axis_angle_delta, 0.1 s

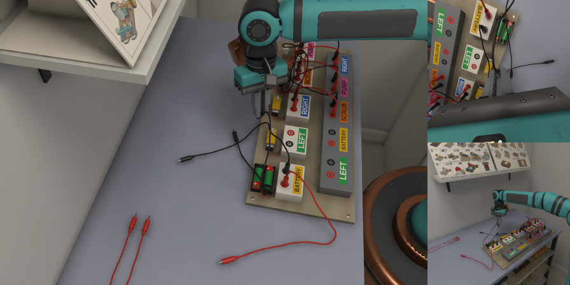R 674 -69 154, -8 18 -98, 93 37 -1, 11. Camera 797 588 852, -1 -63 -78, -100 1 0

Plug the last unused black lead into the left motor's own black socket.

position: -4.8 0.5 0.7; rotation: 0.63 0.37 0.68 26.0; gripper: 0.0
